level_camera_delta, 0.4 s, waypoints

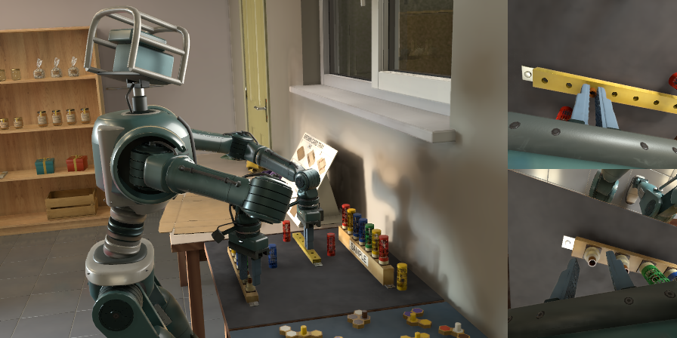R -40 615 1376, -1 100 1, -64 -1 76, 41. L 141 642 1664, 0 100 0, -17 0 98, 10. Base. Camera 670, -1 23 97, 100 5 0

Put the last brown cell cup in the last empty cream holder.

R523467501500509499500 L493462497500499500498 B500500500
